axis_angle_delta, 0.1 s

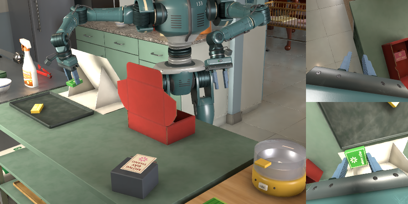R 241 -601 162, -13 22 -97, -88 -47 1, 56. L 556 12 166, 40 1 -92, 1 -100 -1, 32. Base. Camera 2217 -669 777, -91 21 -36, 23 97 -3

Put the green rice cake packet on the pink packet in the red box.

right position: 4.3 4.8 2.1; rotation: 0.22 0.09 0.97 4.6; gripper: 5.3
left position: 0.0 0.0 -0.1
base: 0.0 0.0 0.0
